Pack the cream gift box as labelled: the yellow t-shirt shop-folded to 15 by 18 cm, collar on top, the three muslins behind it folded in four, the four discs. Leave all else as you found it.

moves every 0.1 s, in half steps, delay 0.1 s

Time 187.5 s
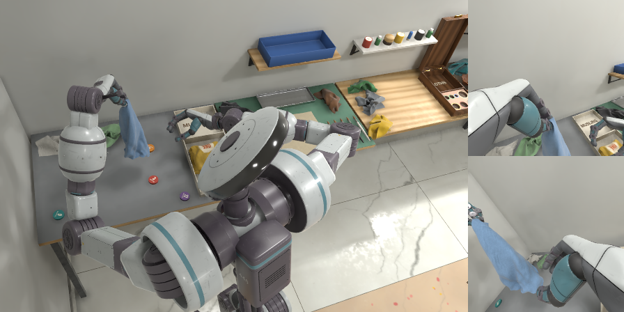C552 R472825530426547452445500584041t521527653i529588654m506588654e635786501 L425770520536589529528519406000t520450653i530438655m506442653e407813404

hold
hold
hold
hold
hold
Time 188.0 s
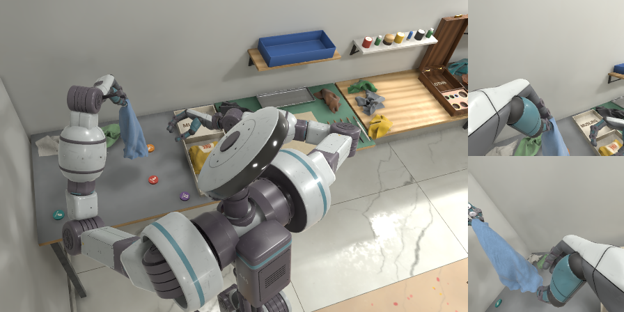C552 R472825530426547452445500584041t521527653i529588654m506588654e635786501 L425770520536589529528519406000t520450653i530438655m506442653e407813404

hold
hold
hold
hold
L500500500499500508500
L500498500501500514500
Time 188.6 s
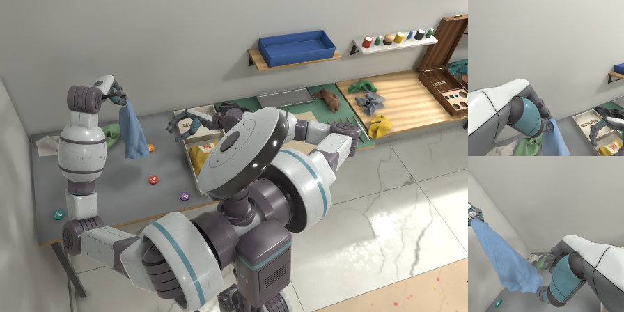C552 R472825530426547452445500584041t521527653i529588654m506588654e635786501 L425770520535589529528519406000t520450653i530438655m506442653e407813404

L502496500502500524500
L502498500502500530500
L504496502502500534500
L504496502502500534500
L502498502502500534500
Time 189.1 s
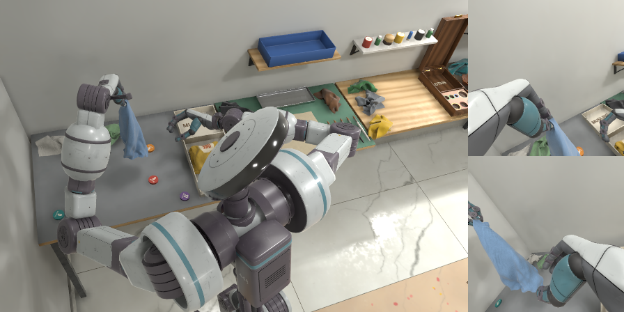C552 R472825530426547452445500584041t521527653i529588654m506588654e635786501 L424769521514594530523526406000t519449653i530438655m506442653e403809404

L502498500503500536500
L502496500503500536500
L504498500503502534500
L502500502502500534500
L502500502502500534500
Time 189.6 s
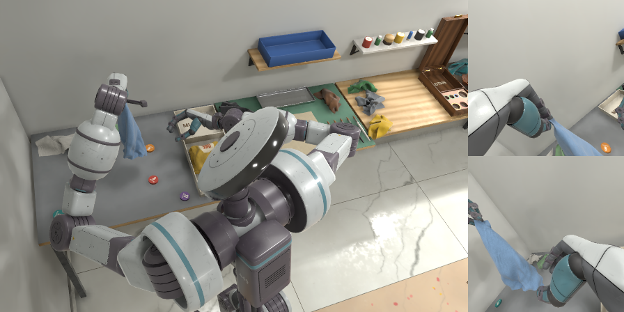C552 R472825530426547452445500584041t521527653i529588654m506588654e635786501 L423769521483593533512535407000t519449653i530438655m506442653e399805403

L502498502502500534500
L502500500502500534500
L502502500502500534500
L502500500503502534500
L500500502503502534500
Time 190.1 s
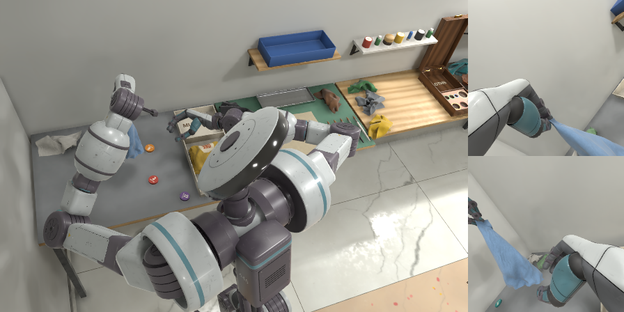C552 R472825530426547452445500584041t521527653i529588654m506588654e635786501 L423768521458584534503538408000t519449653i530438655m506442653e396801402

L502502502503500534500
L502502502502500534500
L502504502502500534500
L500502502502500534500
L500504500502500534500
